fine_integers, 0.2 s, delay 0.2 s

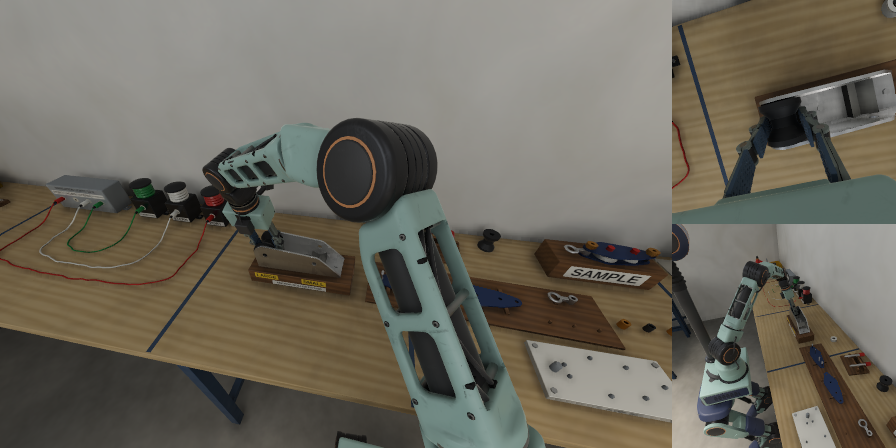R 476 443 113, 27 -1 -96, 2 -100 2, 50. Base. Camera 4 152 616, 76 15 -64, 20 -98 0
47599,44263,11341,30992,357,4286,5020,0,0,0

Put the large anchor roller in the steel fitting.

47606,44259,11089,31000,359,4296,4063,12,2,-3
